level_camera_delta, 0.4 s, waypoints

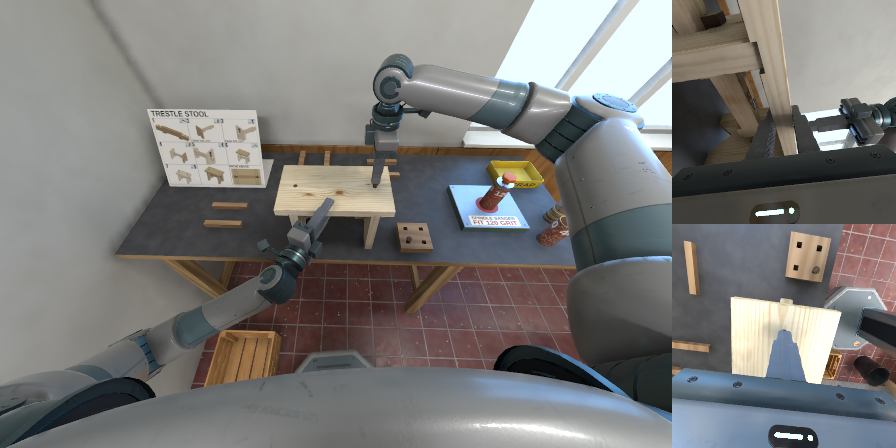R 116 450 486, 1 100 -1, -3 -1 -100, 0. L -20 495 419, 45 0 90, 0 -100 0, 26. Base. Head -4 54. Camera 702, 0 81 58, 100 0 0

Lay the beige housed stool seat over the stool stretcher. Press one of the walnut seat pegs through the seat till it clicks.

R500518500 L500498500502500499474 B500500500
